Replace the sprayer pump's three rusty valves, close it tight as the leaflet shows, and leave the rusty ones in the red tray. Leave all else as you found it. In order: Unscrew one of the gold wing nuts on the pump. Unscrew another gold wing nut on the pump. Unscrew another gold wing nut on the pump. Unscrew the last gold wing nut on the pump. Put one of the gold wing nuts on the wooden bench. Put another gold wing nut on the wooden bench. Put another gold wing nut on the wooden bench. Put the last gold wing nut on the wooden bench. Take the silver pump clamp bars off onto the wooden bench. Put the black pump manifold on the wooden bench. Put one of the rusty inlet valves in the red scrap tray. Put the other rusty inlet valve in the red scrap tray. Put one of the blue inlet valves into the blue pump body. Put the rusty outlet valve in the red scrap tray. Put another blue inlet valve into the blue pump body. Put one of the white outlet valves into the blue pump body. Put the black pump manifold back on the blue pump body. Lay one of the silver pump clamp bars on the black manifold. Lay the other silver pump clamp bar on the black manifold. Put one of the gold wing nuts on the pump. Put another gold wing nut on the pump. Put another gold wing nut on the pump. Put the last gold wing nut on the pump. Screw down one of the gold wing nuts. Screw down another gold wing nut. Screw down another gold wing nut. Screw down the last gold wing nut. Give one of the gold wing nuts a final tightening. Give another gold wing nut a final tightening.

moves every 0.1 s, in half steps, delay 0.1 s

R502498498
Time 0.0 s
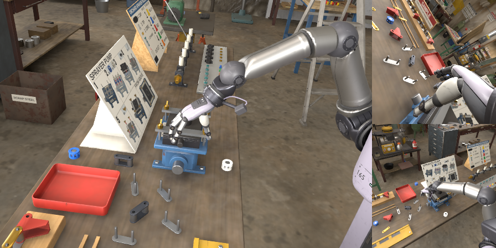C531 R515624434500600500403500477081t513490603i518589604m503590605r489590602e605557461

Rt506503501i500503499m500501500
Rt531522501i501508497m500508499r500503499
Rt549548489i503521488m500519496r499511496
Rt544570472i504527481m500530487r497524487
Rt511576460i504523481m500529483r496526483
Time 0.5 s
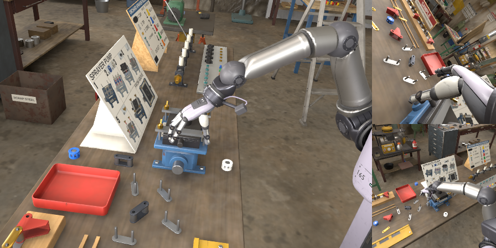C531 R515624434500600500403500477078t541507604i519597601m503598604r489594601e605557461

Rt489555468i502514486m500516489
Ri501503497m501508493r499507493
Rt492509495i499499501
Rt495496504i494479516m500481512r500491508
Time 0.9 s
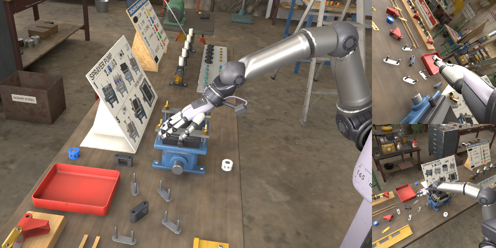C531 R515624434500600500403500477027t554582565i522618584m503625590r486619585e605557461

Rt492483510i492451523m499436513r502457517
Rt483471509i494433517m501415484r504424498
Rt475463501i497446506m502435464r506427466
Rt475468495i500468498m502471465r505457457
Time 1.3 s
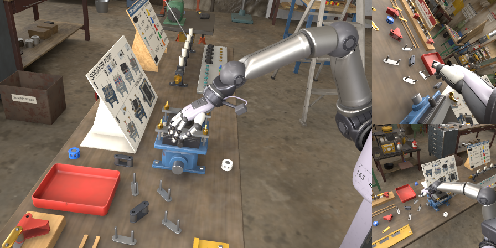C531 R515624434500600500403500477000t543570574i514575607m503566602r487576601e605557461

Rt484481494
Rt492491497i500495499m500498494
Rt496496498i500496499m500499495r500500495
R502482498t498497499i500496499
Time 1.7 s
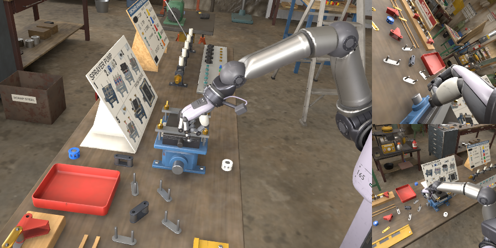C531 R515624434500600500403500477000t520540569i514544605m505537567r492533559e605557461

R502454498
R502426498
R502410498
R502422500
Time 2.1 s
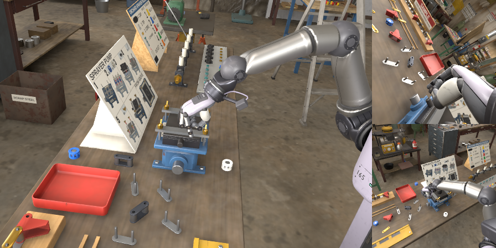C531 R515619434500600500403500477000t518537568i514540605m505536563r492534556e606556461

R502450500
hold
hold
hold
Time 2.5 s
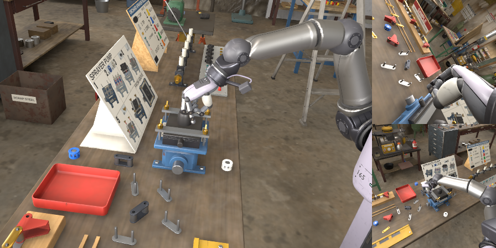C531 R515610434500600500403500477000t518537568i514540605m505536563r492534555e608556462

hold
hold
hold
R502498496
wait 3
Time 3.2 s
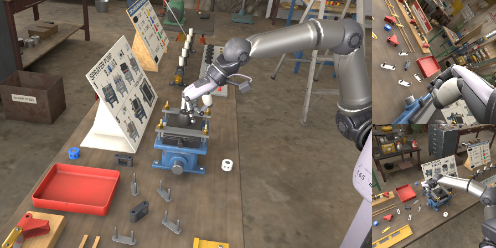C531 R515609434500600500403500477000t518537568i514540605m505536563r492534555e608556462

R502498498
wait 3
R506504498500500498500
R512514499498500492500e495502516
R524528497497500486500e491504532
R538542498493500478500e486508551
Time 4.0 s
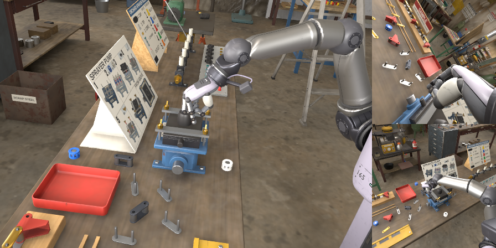C531 R516610434502600500403502477000t518537568i514540605m505536563r492534555e608556462

R552550496493500472500e483514569
R564552497493500468500e482522587
R574546497493500470500e479530601
R576534502495500474500e481540613
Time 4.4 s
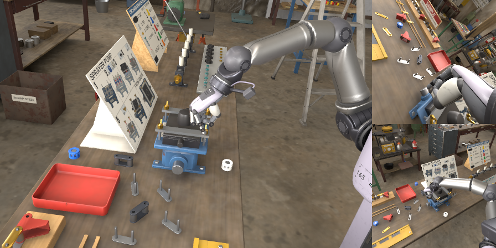C531 R524618434517598496404516477000t518537568i514540605m505536563r492534555e606557472

R574520507e484552623
R563506517498502496500e486564627
R551492528502504508500e492576626
R534482542503506522500e496584620
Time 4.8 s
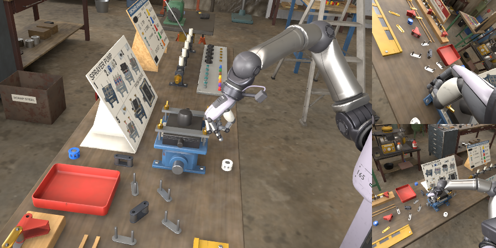C531 R535622435526596494406524477000t518537568i514540605m505536563r492534555e603564490

R520476551506508534500e501590608
R507468558508512544500e508590596
R499462564508516548500e512588585
R493456566506518550500e517582573
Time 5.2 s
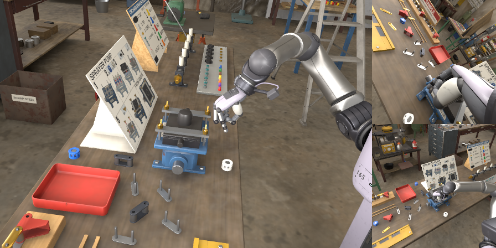C531 R538619443508600496402508481000t518537568i514540605m505536563r492534555e603577508

R491456564504520548500e517572559
R493456556502520544500e518560547
R496462546500518536500e516546535
R499470532499514526500e513532525
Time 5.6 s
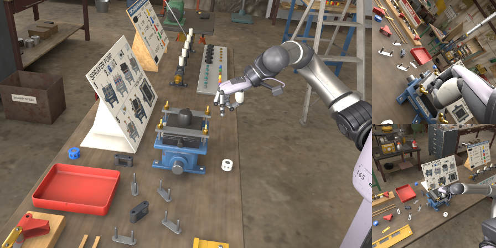C531 R536612453483598498402483491000t518537568i514540605m505536563r492534555e605589518

R499482518
hold
hold
hold
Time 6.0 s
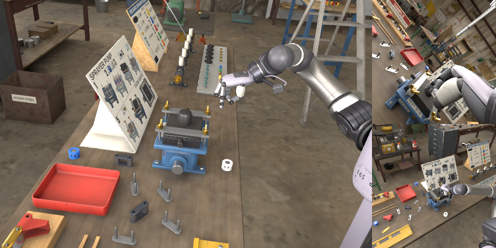C531 R536609456474597499403474496000t518537568i514540605m505536563r492534555e607593521

R476522495
R452546492
R431566487
R427574485
R446584490500500502500
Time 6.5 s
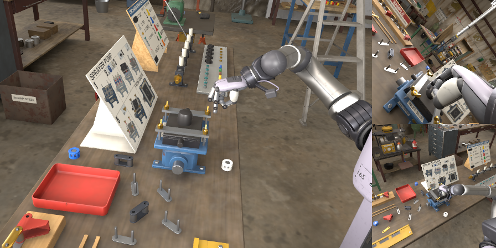C531 R530614456475597499403474496000t518537568i514540605m505536563r492534555e605593519

R472588491
R501570488
R521542483
R533516483
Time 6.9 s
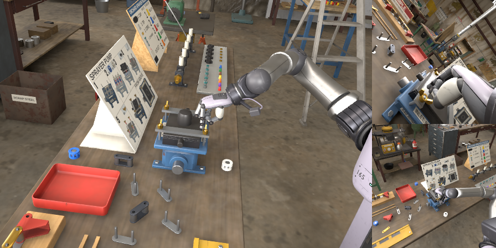C531 R523627454474597499403474496000t518537568i514540605m505536563r492534555e601595518

R540504494
R540500508
R537500524
R524498535
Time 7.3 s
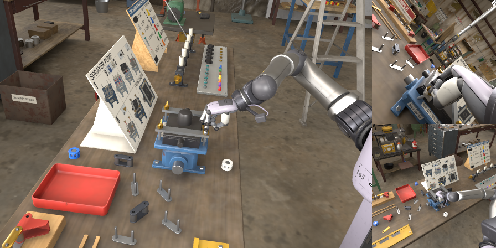C531 R528629453473596499404473496000t518537568i514544606m505536563r492534555e602596519

R510498543i501496499
R492498544i501495499
R478498539i501496499
R465498526
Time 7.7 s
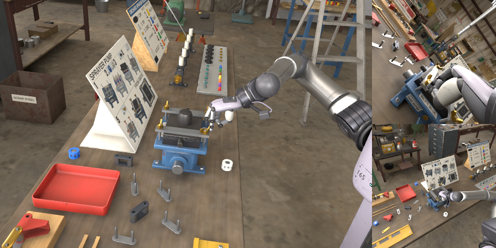C531 R531629458474596499404474496000t518537568i515539604m505536563r492534555e607600523

R460498508502500500500
R461498488e475486481
R465498474i499501500
R478498461
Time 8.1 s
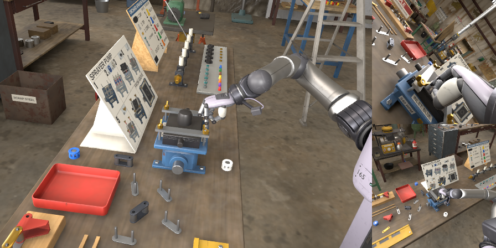C531 R525629461474597499404474496000t518537568i516536603m505536563r492534555e606600523

R490498453i499502501
R506498452i499503501
R520498455i499503501
R534498466i499503501
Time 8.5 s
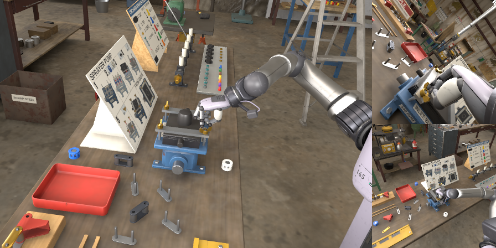C531 R523629456474597499404474496000t518537568i515537604m505536563r492534555e601597519

R543498482i499503501
R544498502i499503501
R539498520i499500500
R526498533
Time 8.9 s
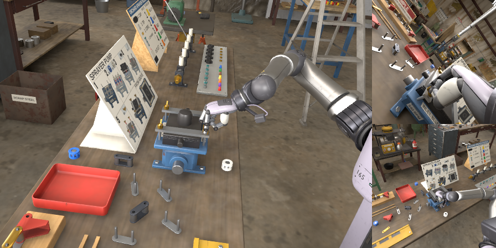C531 R528629452474596499404474496000t518537568i514544606m505536563r492534555e602596519

R514498543i500498499
R498498544i500497499
R484498541i500496499
R471498531
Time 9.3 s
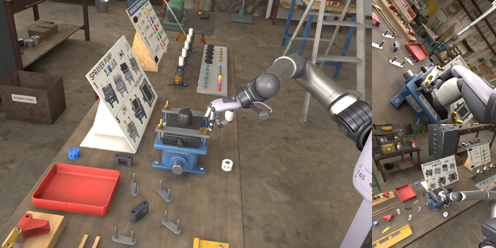C531 R531629458474596499404474496000t518537568i514540605m505536563r492534555e606600523

R461498516
R460498496
R463498480i499504501
R474500467
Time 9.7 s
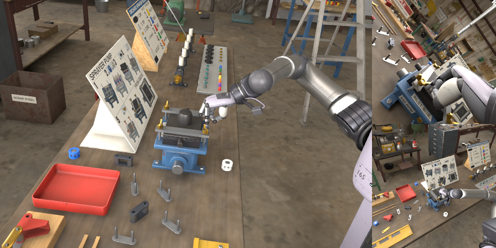C531 R526629462474597499404474496000t518537568i515537603m505536563r492534555e606600523

R484500455
R500500452i498507503
R514500453
R530498463i499505502
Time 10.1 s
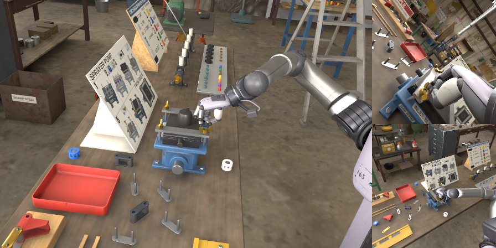C531 R523629457474597499404474496000t518537568i515540604m505536563r492534555e602596519

R539498476i499503501
R542498496i499500500
R539498514
R529498527i500496499
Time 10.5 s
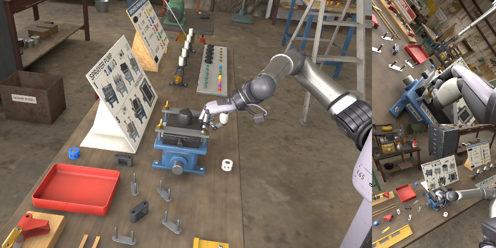C531 R527629452474596499404474496000t518537568i513548607m505536563r492534555e602595518

R518498537i501495499
R509498532i501494499
R503498524i501495498
Ri500495498
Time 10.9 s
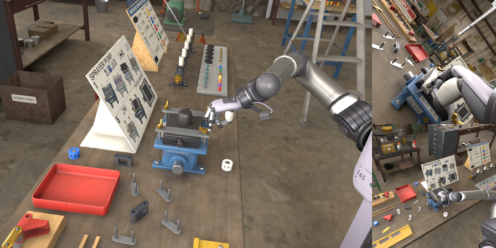C531 R531629456474596499404474495000t518537568i514544606m505536563r492534555e606599522

hold
hold
hold
R493498512
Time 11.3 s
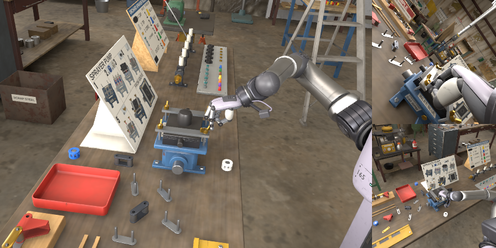C531 R531629458474596499404474496000t518537568i515538603m505536563r492534555e606599523

R487498523
R477498527
R467500521
R462500504
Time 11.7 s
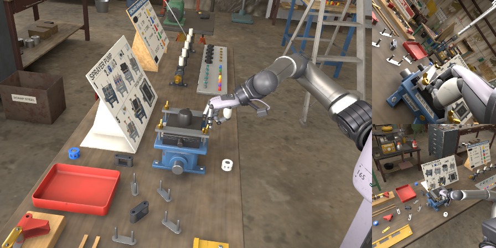C531 R529629460474596499404474496000t518537568i515536603m505536563r492534555e607600524

R461500486i499503501e475488481
R469500471i499504502
R480500459i499505502
R494500454
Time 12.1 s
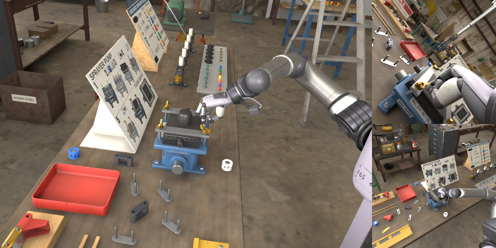C531 R524628460474597499404474496000t518537568i515535602m505536563r492534555e604599521

R508500452i499504501
R524500459
R537498470i499503500
R545496488i499503500
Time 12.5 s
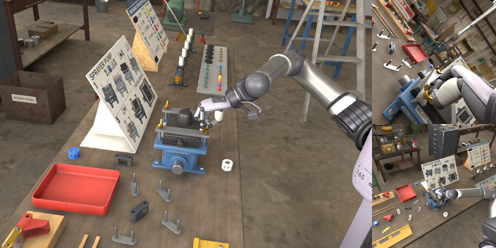C531 R523629454474597499404474496000t518537568i515539604m505536563r492534555e601596518

R544496506i499503500
R535498522i499503500
R524498535
R510498541
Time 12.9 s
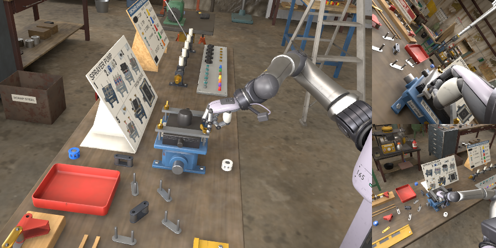C531 R529629454474596499404474496000t518537568i514542605m505536563r492534555e603597520

R496498544
R480498539i499502500
R469498529i499503501
R461498510i499503501
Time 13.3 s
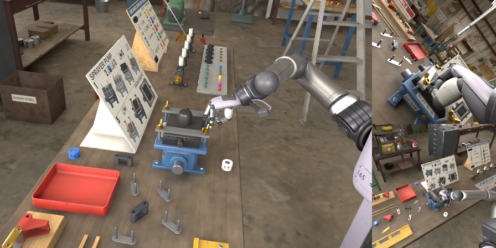C531 R530628460474596499404474496000t518537568i515539604m505536563r492534555e607601524

R460500492i499503501
R465498474i499504501
R474500463
R488500455i499505501
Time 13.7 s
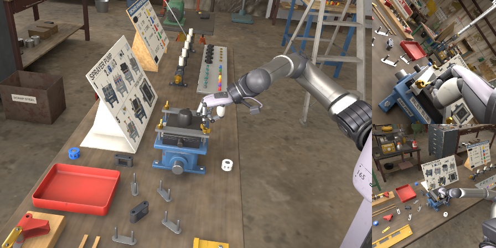C531 R524628461474597499404474496000t518537568i515538604m505536563r492534555e605599522

R504498452
R520498457
R532498465i499505501
R541498482i499505501
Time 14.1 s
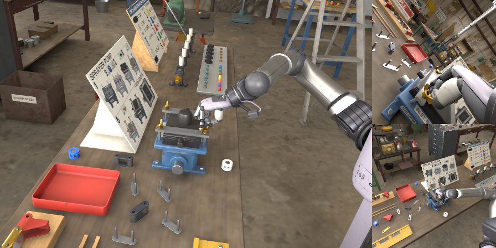C531 R523628455474597499404474496000t518537568i514541605m505536563r492534555e601595518

R544498500i499504501
R539498518i500501500
R529500531i500499500
R512500539i500499500
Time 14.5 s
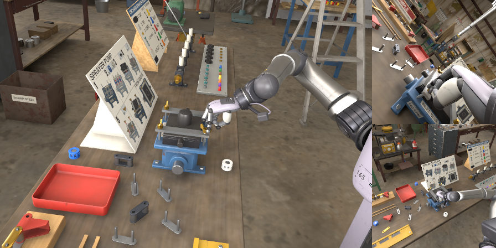C531 R529628453474596499404474496000t518537568i514542605m505536563r492534555e603596520

R498498540
R482498533
R473498525
R475498515
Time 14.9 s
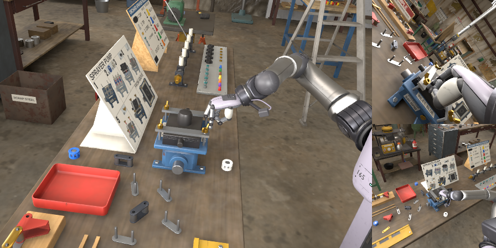C531 R530628459474596499404474496000t518537568i514541605m505536563r492534555e607600523

hold
hold
hold
hold
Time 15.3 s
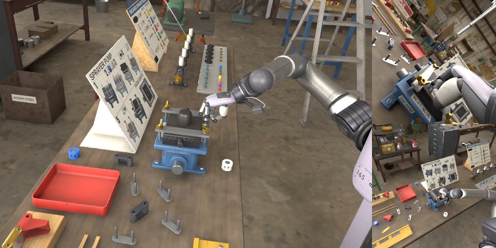C531 R527628462474597499404474496000t518537568i514541605m505536563r492534555e607600523

R506478498
R504458496
R476452493
R440460489i500499500e467470468
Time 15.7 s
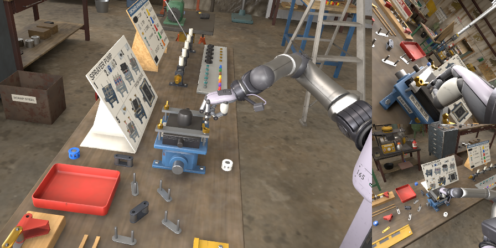C531 R527625462474596499404474496000t518537568i514541605m505536563r492534555e607599523

R406476488
R384490487
R375494486
R373498486
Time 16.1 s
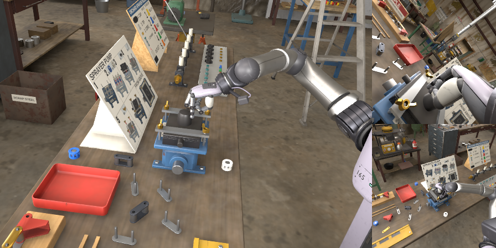C531 R513621460474597499403474496000t518537568i515540604m505536563r492534555e601594517

R371498486
R377504486
R410530488
R450558492e467524472
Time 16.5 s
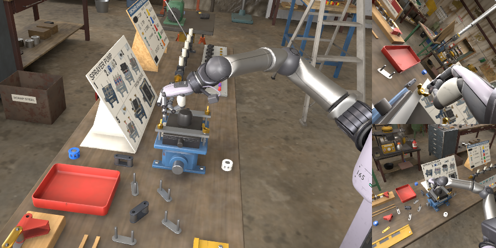C531 R493622458475597499403475496000t518537568i514540604m505536563r492534555e590590505

R491556488500502502500
R517536485
R533514485
R542504492
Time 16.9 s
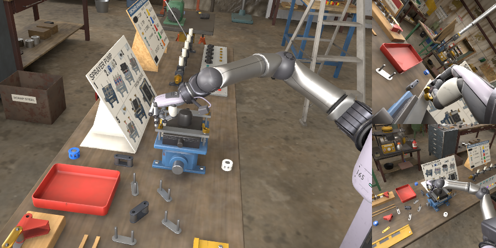C531 R491629456474597499403474497000t518537568i514540605m505536563r492534555e586593501

R542500508
R537500522i500497499
R524498535
R510498543i501496499
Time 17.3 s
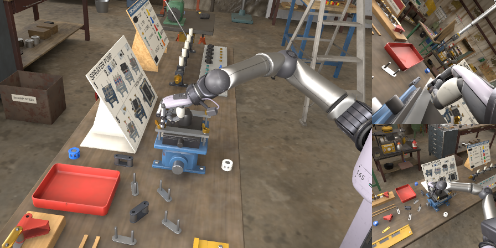C531 R496630458474596499404474497000t518537568i514544606m505536563r492534555e589593505

R494498546
R480498541i501496499
R469498529i500498499
R461498512
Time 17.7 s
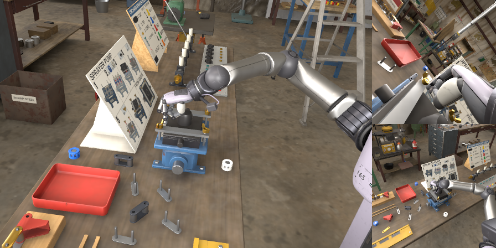C531 R495630464474597499404474496000t518537568i515537604m505536563r492534555e592594508

R460498490i499502501
R465498474i499505502
R478498461i499506502
R490498453i499506502
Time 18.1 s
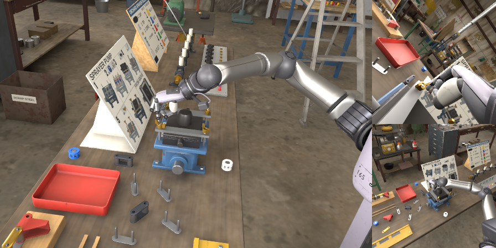C531 R490629463474597499403474497000t518537568i515535603m505536563r492534555e589593505

R506498452i499507502e489498483
R520498455i499506502
R534498466i499506502
R541496482i500499500
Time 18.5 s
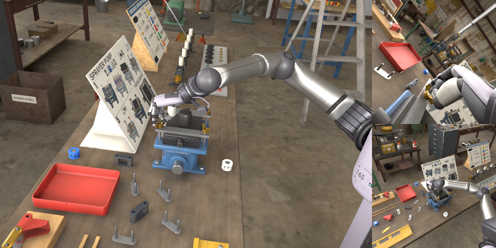C531 R490630457474597500403474497000t518537568i514544605m505536563r492534555e586593501

R544496502
R539498518i501493498
R528498533i501492498
R516498543i501492498
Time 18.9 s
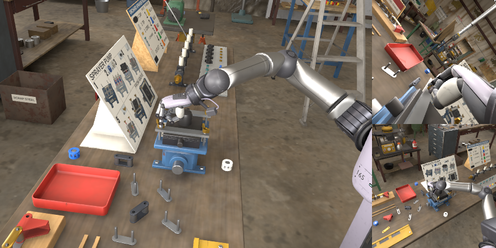C531 R496629457474596499404474496000t518537568i514546606m505536563r492534555e589592505

R500498546
R486498543
R472498533
R463498516
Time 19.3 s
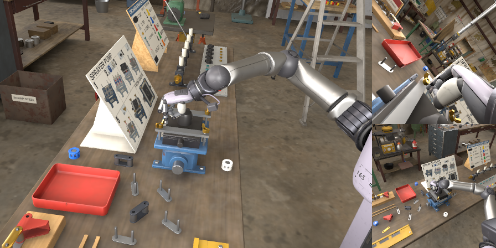C531 R496629463474596499404474496000t518537568i515537603m505536563r492534555e592593508

R460498496i499503501
R463498482
R475498481i499504501
R487498485i499506502
